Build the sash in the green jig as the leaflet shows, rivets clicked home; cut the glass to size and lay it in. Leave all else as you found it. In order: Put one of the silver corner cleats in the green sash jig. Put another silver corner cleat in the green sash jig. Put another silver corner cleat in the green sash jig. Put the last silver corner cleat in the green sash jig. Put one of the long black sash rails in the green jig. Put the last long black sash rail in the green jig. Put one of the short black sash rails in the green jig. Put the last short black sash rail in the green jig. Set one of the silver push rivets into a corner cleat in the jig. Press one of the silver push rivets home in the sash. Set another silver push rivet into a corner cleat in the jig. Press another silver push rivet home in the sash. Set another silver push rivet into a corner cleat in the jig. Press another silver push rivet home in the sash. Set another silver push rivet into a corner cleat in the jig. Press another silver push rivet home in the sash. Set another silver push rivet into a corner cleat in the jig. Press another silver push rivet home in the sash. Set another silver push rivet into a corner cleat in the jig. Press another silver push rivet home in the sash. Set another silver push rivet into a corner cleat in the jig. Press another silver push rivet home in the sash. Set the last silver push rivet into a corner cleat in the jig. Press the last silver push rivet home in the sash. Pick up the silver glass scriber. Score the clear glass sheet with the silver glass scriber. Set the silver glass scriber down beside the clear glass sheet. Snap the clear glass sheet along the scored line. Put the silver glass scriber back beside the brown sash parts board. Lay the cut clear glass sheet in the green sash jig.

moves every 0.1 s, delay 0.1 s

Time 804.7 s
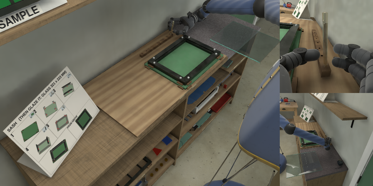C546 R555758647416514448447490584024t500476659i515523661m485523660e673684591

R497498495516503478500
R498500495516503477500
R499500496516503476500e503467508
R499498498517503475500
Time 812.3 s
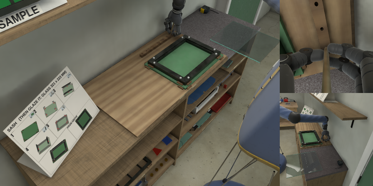C546 R557766649492599512447486584001t500486659i515511661m485509660e661654598

Rt500517488i500483489m500488492
Rt500518488i500481489m500490495
Rt500518488i500480489
Rt500519488
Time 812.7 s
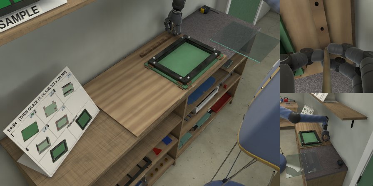C546 R557766649492599512447486584000t500488658i515511661m485500655e661654598

Rt500519487i500479488m500493496
hold
R501497498
R502492498
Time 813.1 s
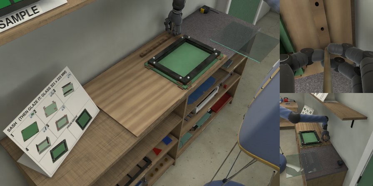C546 R557765648492599512447486584000t500489659i515511662m485500656e661654598

R504483497i500477486m500492495
R507472497
R516465498t500517489i500478488m500494497
R526461500500499500500t500513492i500481490m500497498
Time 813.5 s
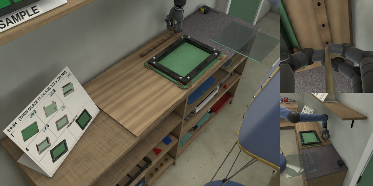C546 R559758648492599513447485584000t500489659i515511662m485500656e664652599

R536465501499497498500t500510494i500484492m500499500e527485500
R542472501497494497500t500512492i500482490m500498498e525484500
R547484500495490495500t500514490i500481488m500496497e524482499
R551494499495487493500t500516489i500480487m500495496e520480499
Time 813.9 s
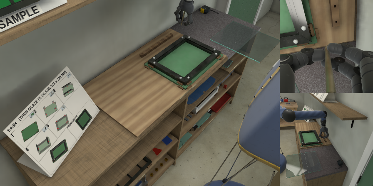C546 R579744648494599509439490579000t500489659i515511662m485500657e681642598

R552499495495488494500t500518487i500478486m500493495e523486498
R551500491496490495500t500519486i500477485m500492494e529494495
R551502485497493496500e532499494
R549503480498496498500t500520486i500476485
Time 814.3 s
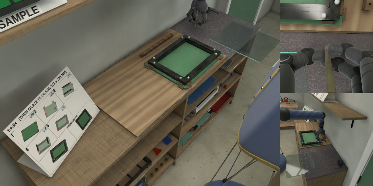C546 R601745644500600503428498569000t500489659i515511662m485500656e696638596

R548505477t500518488i500477486m500493496
R547505475499500499500
R546504474t500515490i500480488m500496497
R545504474t500516489i500479487m500495496
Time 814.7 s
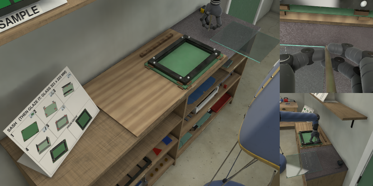C546 R622748634501600502427499568000t500489660i515511663m485500657e716638589

R546505474t500518488i500477486m500493495
R546505474t500515490i500479487m500495496
R545506475t500512492i500482489m500498498
R542509476t500509495i500484491m500500499e536498478
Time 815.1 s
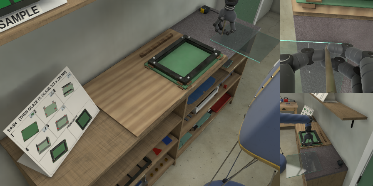C546 R642751623501600502427499568000t500489660i515511663m485500657e736636579

R531517482e523501485
R518524490e509502494
R507521496
R501513498t500512493i500483490m500497499
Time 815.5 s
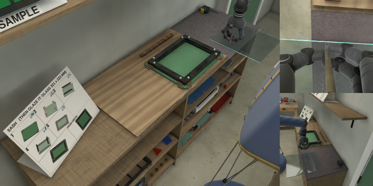C546 R651760618501600502427500568000t500489660i515511663m485501657e742636575

R500505498
Rt500509494i500484491m500499499
R501498498m500499499
hold
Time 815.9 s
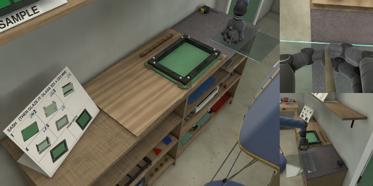C546 R651762618502600502427500568000t500489660i515511663m485501657e742637576

hold
hold
hold
R499498499
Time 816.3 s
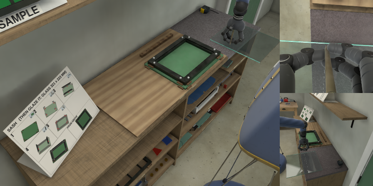C546 R651762618501600502427500568000t500488660i515511663m485501657e742637576

hold
hold
hold
R503503501501500502500
R505508502502499504500
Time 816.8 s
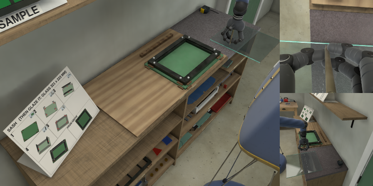C546 R651762618501600502427499568000t500488660i515511663m485501657e742636575

R504508501t500510494i500483490m500498499
R502506500501500502500t500512492i500482488m500496497
R501505499t500512493i500482489m500497498
R500504498t500509494i500484490m500499499
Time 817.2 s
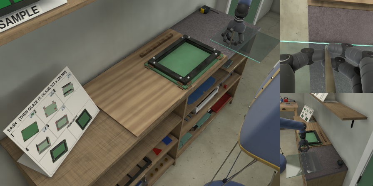C546 R652766619498600503426496567000t500489660i515511663m485501657e743636574

R501503498
R502502499
R502502499t500510494i500483490m500498499
R501503498501500499500t500512493i500482489m500497498
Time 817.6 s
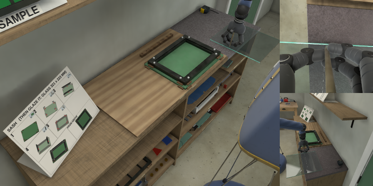C546 R653768619497600504426495567000t500488660i515511662m485501657e743636574

R501503498502500498500t500514491i500480488m500495497
R500503498504500497500t500516490i500479487m500494496
R500504497504500496500t500518488i500477485m500492495
R500504497504500496500t500520487i500476484m500491494
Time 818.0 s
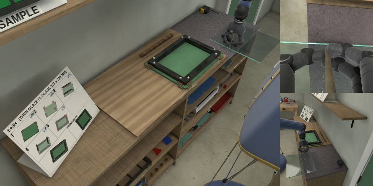C546 R652768619500600508426495567000t500488660i515511662m485500657e742636575

hold
R501504498
hold
hold
R502506499500500499500
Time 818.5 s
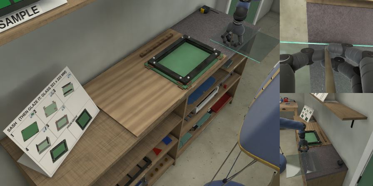C546 R652768619502599510426495567000t500489660i515511662m485499657e741637576

R503508499
R504510499t500521485i500478487
R505513500
R505515500
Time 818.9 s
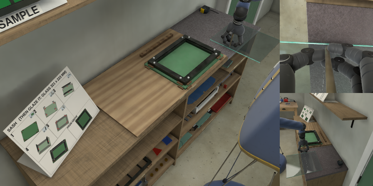C546 R653768619502599510426495567000t500489659i515511662m485499657e741637576

R506516501501500498500
R506517502
R508517504
R510517506
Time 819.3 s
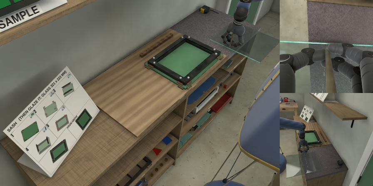C546 R653768619502599510426495567000t500490659i515512662m485500657e742636575

R512517508
R514517512502500497500
R516517515
R518517517
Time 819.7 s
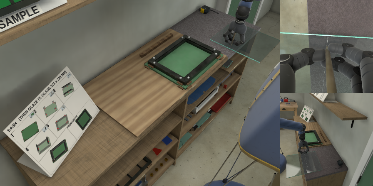C546 R658768624503599511426494567000t500490659i515512662m485499657e743636574

R520517518
R521517519
R521517520
R521517520
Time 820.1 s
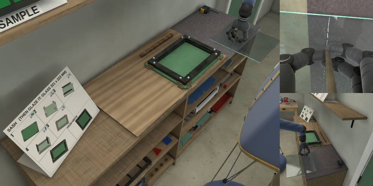C546 R666768632503599511426494567000t500490659i515512662m485499657e745635573

R521517520
R521517520
R521517520
R521517519
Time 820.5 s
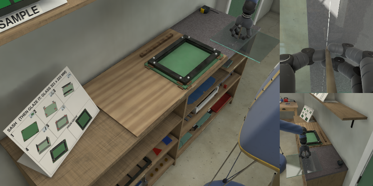C546 R673768641503599511426494567000t500490659i515512662m485499657e746634572

R521517519
R521517520
R521517520
R521517520
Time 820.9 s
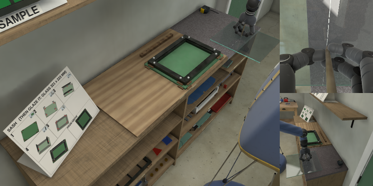C546 R680768649503599511426494567000t500490659i515512662m485499657e747634572

R520517519
R520517519
R520518520
R520518520
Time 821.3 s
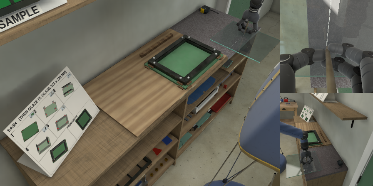C546 R689768658502599511426494567000t500490659i515512662m485499657e746634573

R520518520
R520518519
R520518519
R520518519
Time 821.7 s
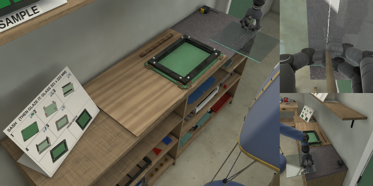C546 R697768667502599511426494567000t500490659i515512662m485499657e744634574

R519518519
R517518517
R515518514
R512518511
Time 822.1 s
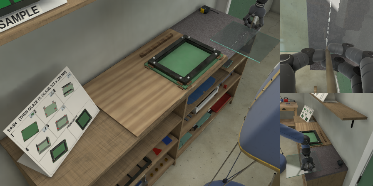C546 R703768673502599511426494567000t500490659i515512662m485499657e742635575

R508518508
R506518506
R505518504
hold
